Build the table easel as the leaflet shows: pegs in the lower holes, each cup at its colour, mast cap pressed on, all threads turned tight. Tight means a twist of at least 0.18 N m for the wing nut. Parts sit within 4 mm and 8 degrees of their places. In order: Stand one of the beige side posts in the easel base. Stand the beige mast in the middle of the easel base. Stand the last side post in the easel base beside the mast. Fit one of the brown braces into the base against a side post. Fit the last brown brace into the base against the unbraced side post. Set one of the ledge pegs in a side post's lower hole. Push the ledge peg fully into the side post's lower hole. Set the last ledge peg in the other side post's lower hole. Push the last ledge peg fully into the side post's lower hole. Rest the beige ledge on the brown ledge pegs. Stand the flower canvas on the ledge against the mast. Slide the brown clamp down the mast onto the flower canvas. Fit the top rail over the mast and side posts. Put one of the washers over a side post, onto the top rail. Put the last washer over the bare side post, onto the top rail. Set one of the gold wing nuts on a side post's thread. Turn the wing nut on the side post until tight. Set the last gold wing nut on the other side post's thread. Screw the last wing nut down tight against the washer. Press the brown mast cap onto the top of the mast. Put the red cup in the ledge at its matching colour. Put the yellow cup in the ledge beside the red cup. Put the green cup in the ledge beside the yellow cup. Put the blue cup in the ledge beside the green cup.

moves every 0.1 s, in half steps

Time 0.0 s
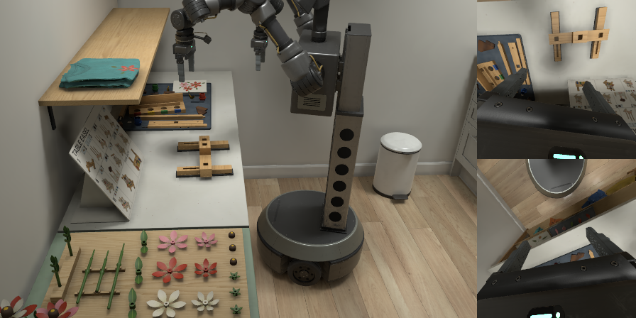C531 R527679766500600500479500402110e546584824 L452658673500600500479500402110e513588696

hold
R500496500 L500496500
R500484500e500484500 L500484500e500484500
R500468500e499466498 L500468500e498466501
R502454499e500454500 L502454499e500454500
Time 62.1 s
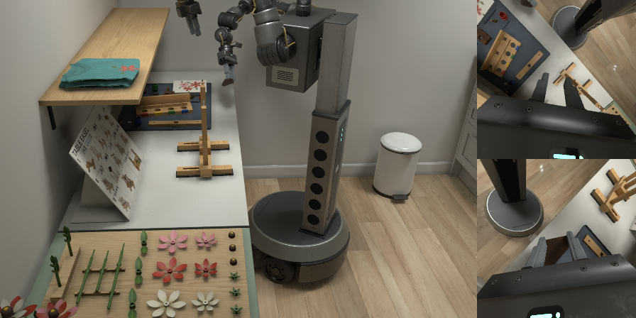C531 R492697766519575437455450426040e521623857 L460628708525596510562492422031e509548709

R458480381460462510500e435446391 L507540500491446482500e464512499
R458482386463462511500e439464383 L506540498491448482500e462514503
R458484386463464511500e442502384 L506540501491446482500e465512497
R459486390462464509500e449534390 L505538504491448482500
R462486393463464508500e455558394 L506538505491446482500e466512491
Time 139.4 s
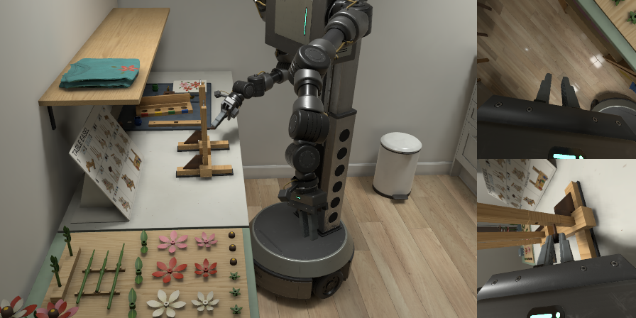C531 R476714675443549434495578563013e561683767 L551698483514595471447532578020e552609561

hold
R498500501
hold
R496500501
R493500500
R490500500
R487500500
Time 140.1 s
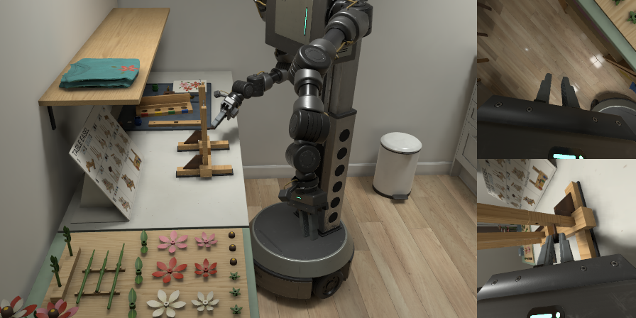C531 R476714675444550434494578563013e560684767 L551698483514595471446532578020e552609561

R484500499
R484500499
R500500500500500500500
hold
hold
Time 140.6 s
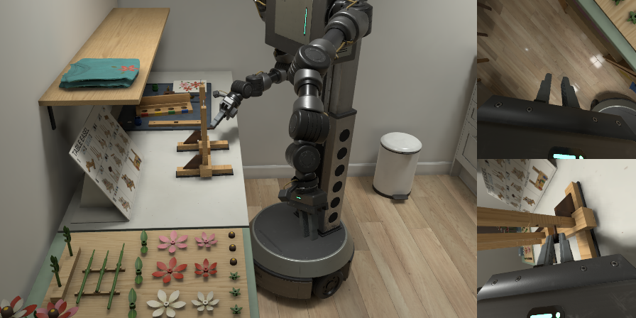C531 R475714675444550434494578563013e559684767 L551698483514595471447532578020e552609561

hold
hold
hold
hold
R501500502500500500513
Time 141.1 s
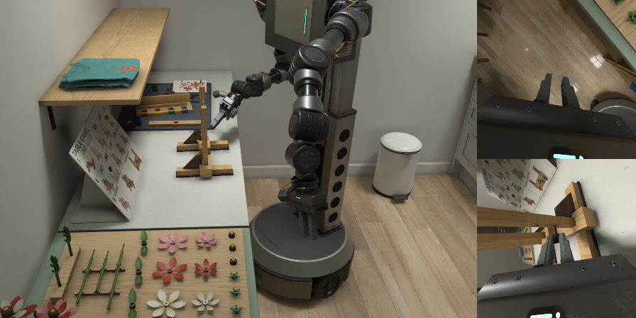C531 R475714675444550434494578563013e559684767 L551698483514595471447532578020e552609561

hold
hold
hold
R500498503
R507494510
R512488516501496504540
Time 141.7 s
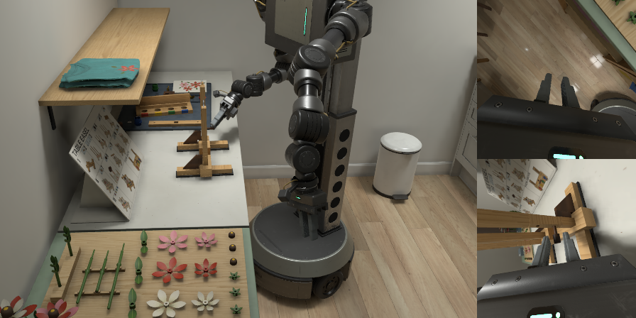C531 R476713675444550434495577563026e560683768 L551698483514595471447532578020e552609561

R515482519503488510540
R509482516506476521540
R499486508509464528538
R491492502511456534500
R489496498511454534500
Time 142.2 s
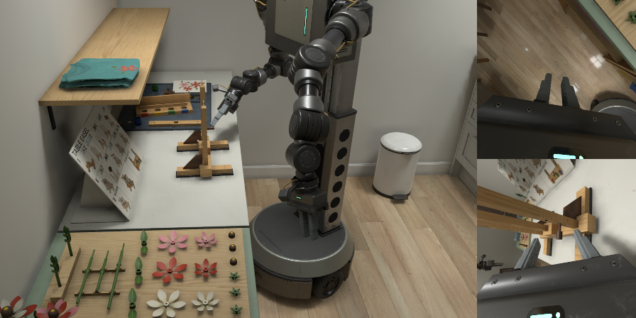C531 R477709678452544424464569563069e550682782 L551698483514595471447532578020e552609561

R489496498511454537500
R490494497511454537500
R493494498512454536500
R492494499512454536500
R490496500509454536500
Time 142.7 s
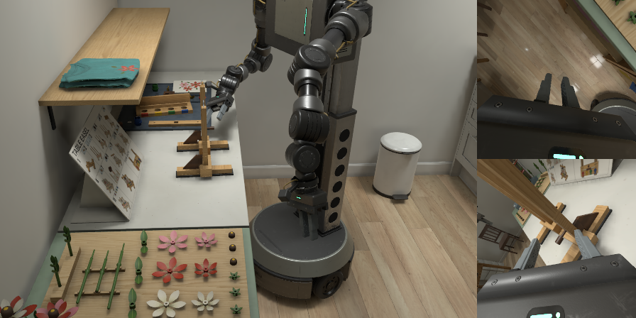C531 R475708678472540413422544545069e525679794 L551698483514595471447532578020e552609561

R490498500509454536500
R493498500512454536500
R493496500512454536500
R491496502512454536500e420476498
R492498503511456534500
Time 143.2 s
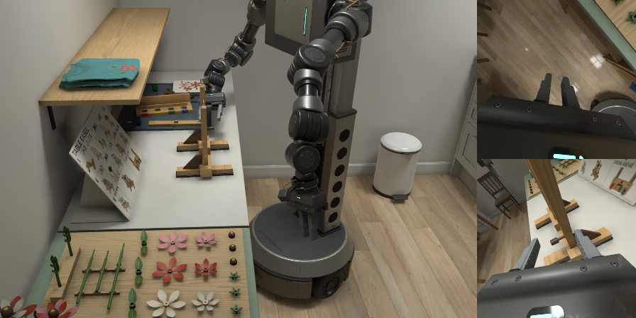C531 R472707678496544410401511510069e502673797 L551698483514595471447532578020e552609561

R492498503510460530500
R494500502507472522500
R497500502505482514500
R501500502502492506500
hold
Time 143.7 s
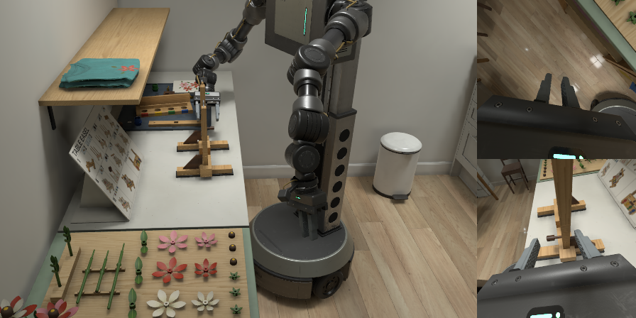C531 R471707678508550414401492486069e491669795 L551698483514595471447532578020e552609561

hold
hold
R499502496
R500504490
R499508483
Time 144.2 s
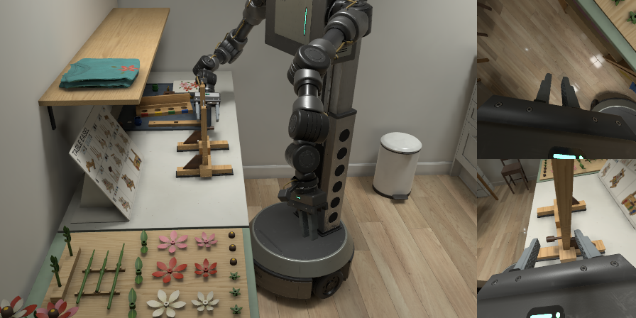C531 R471708678508550413401493487069e491670794 L551698483514595471447532578020e552609561

R502512476
R503516470
R501516469500498500494
R501514474
R499508483500500500486
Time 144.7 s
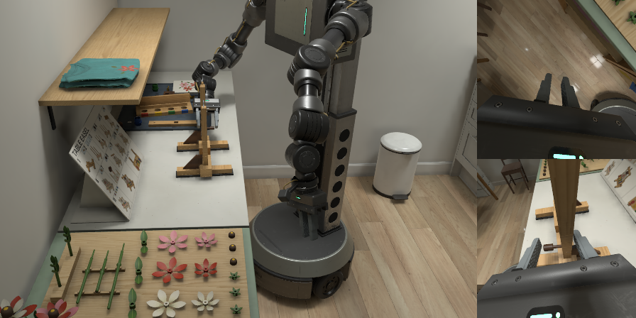C531 R471712670509550414401493486056e491673787 L551698483514595471447532578020e552609561

R500504493
R497502500501500502493
R494502502
R493502500500500500492
R492502499
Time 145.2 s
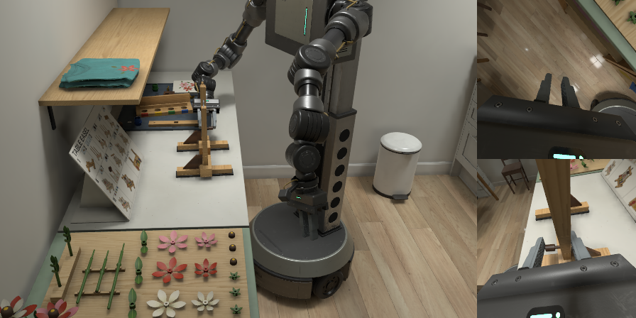C531 R471712670509549414401494486048e490673786 L551698483514595471447532578020e552609561

R493502500501500502491
R493504500
R490504500500502503490
hold
R493504500
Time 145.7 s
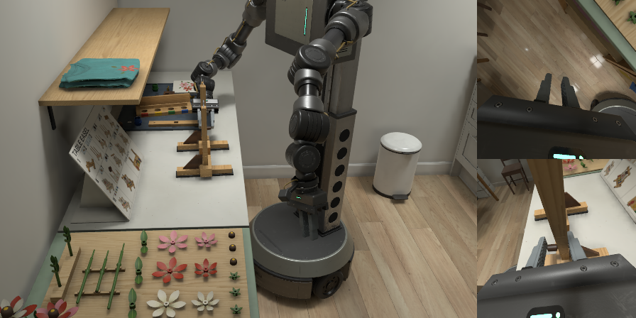C531 R470712670509549413401494486039e489673786 L551698483514595471447532578020e552609561

hold
R494504499501500502489
hold
hold
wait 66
R500500500500500500500
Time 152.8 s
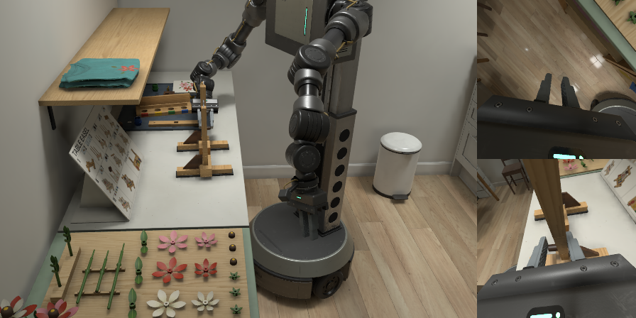C531 R470711670510549414401494486036e489673786 L551698483514595471447532578020e552609561

hold
R497500500
hold
R500500500500500500500
hold
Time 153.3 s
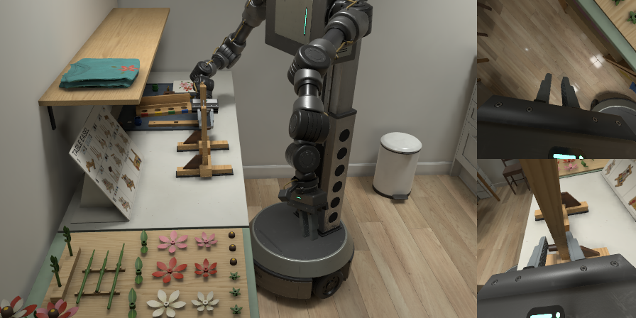C531 R470711670510549414401495485036e489673786 L551698483514595471447532578020e552609561

hold
hold
hold
R500500500500500503517
hold
hold
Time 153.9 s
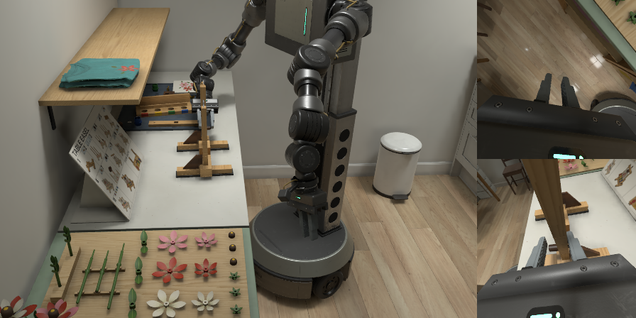C531 R470711670510549414401495486046e489673786 L551698483514595471447532578020e552609561

R500500500500500500500
hold
hold
R498498504500500503500
R494498509501500504500
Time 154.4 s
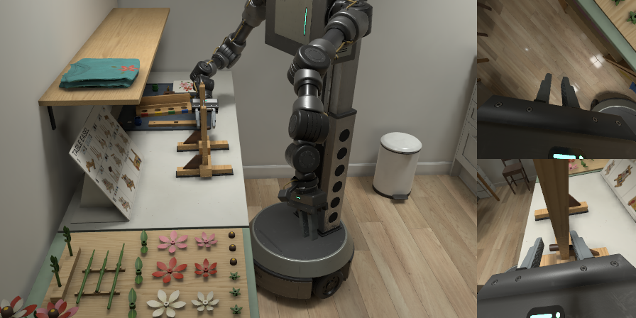C531 R470711670510550414401494486053e489673786 L551698483514595471447532578020e552609561

R493494520501502504500
R494484535
R487478552500506500473
R475478569502512499500
R463482583504520495500
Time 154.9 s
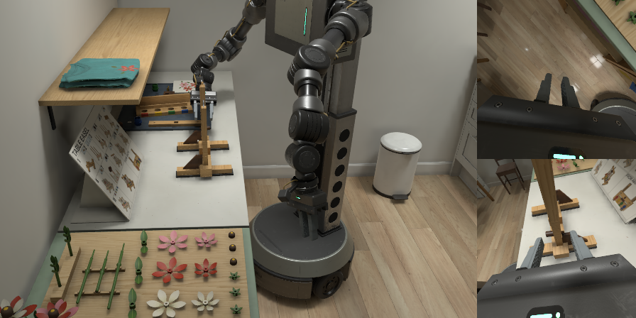C531 R465707683504551414401494492045e490667797 L551698483514595471447532578020e552609561

R450488596505528494500
R437496603505536494500e532456576
R433502606507540492500e536458571
R429502609507542492500
R428502610507544492500
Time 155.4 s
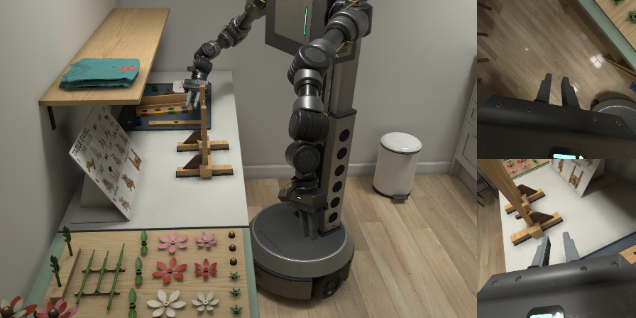C531 R451706708482556419402500522026e496655816 L551698483514595471447532578020e552609561

R429502612507544492500
R429504612508542491500
R429504612508542491500e521462537
R429504612507544492500
R432504615507544492500
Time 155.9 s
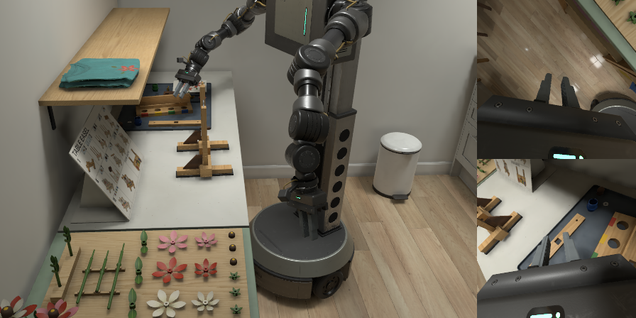C531 R430707740456563437420505560026e502644827 L551698483514595471447532578020e552609561

R432502615508544491500
R432506615508544491500
R432510615508544491500
R435514612508544491500
R437522613508542491500e496500498
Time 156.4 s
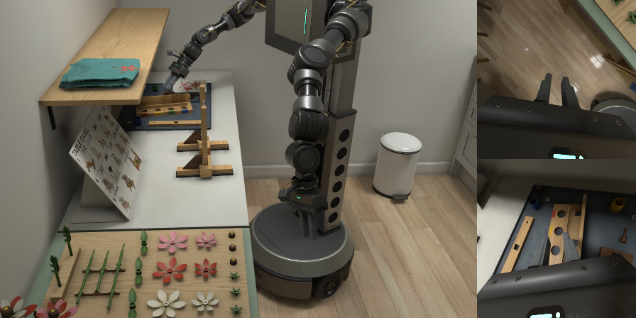C531 R413709770441571461450505586026e502637831 L551698483514595471447532578020e552609561

R439530612508542491500
R437538613507544492500
R440544606507542492500
R446546601508542491500
R454542588507536492500
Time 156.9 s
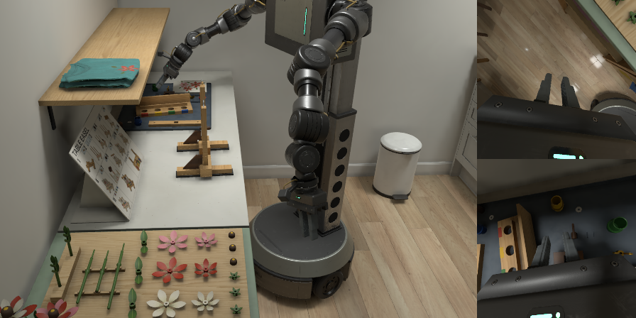C531 R397719798438577489485502599026e497640827 L551698483514595471447532578020e552609561

R468530560506524495500
R484518535505514496500
R495506514
R500502503
hold
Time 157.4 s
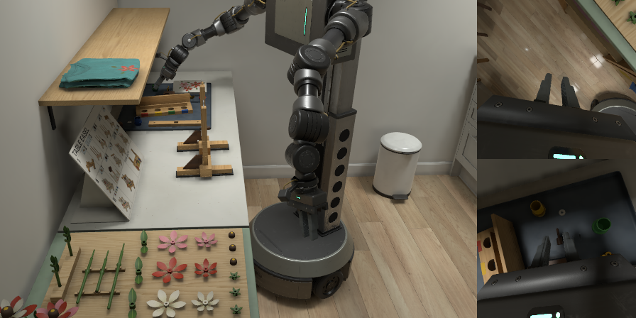C531 R394722805439579496494500600026e493643824 L551698483514595471447532578020e552609561

hold
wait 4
R500502500
R500508500
R500516500500502500500
R502524499
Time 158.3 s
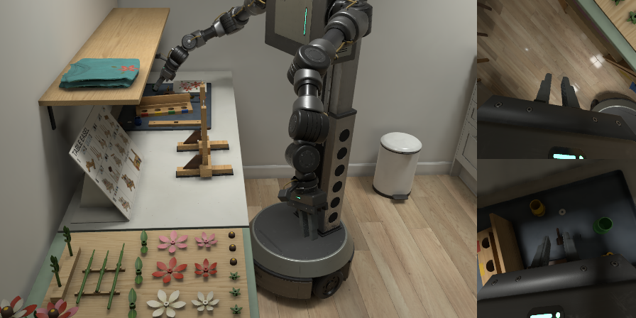C531 R394724805438579497495500600026e493644823 L551698483514595471447532578020e552609561

R501532502
R498534501e503528480
R501536502
R500532500
R500524500
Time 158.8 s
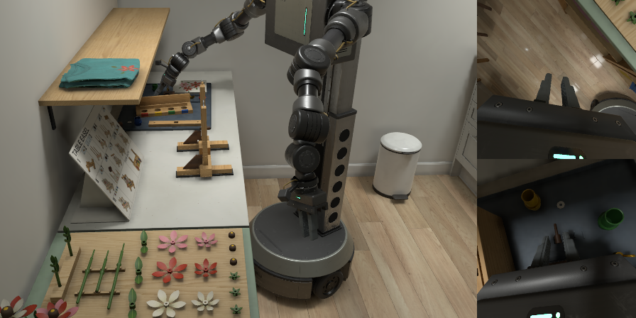C531 R394733805439579497495500600026e493650818 L551698483514595471447532578020e552609561

R500514500
R503508500
R502502499498500501481
hold
R500500500500500500500
